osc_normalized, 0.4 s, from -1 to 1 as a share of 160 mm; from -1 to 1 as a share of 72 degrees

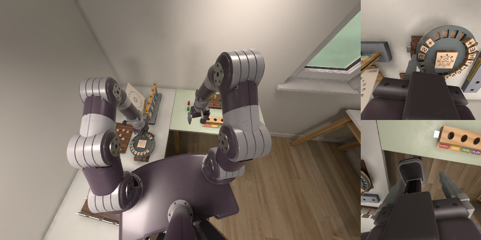R 358 -208 1008, 0 0 -100, 0 -100 0, 94. L 398 140 896, 0 0 -100, -86 50 0, 23. Base. Camera 9 -16 1647, 50 -12 -86, -23 -97 0

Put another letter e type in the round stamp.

[0.000, 0.000, 0.000, 0.000, 0.000, 0.000, -1.00, 0.070, 0.219, 0.093, -0.001, -0.002, 0.395, 0.43, 0.000, 0.000, 0.000]
